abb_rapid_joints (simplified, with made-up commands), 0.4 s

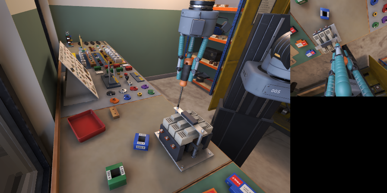R joints 16 64 7 117 -20 65 -75, 252 -328 1143, -3 -2 -100, -37 -93 3, 31. Torso joints 880. Base. Camera 739 -276 1345, -78 -32 -54, -41 91 4
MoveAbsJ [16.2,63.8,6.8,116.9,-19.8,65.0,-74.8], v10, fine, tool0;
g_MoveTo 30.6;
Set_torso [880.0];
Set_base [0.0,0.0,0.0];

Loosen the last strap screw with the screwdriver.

MoveAbsJ [22.1,57.0,3.5,121.5,-18.4,62.3,-125.4], v80, fine, tool0;
g_MoveTo 19.8;
Set_base [0.1,0.1,0.0];
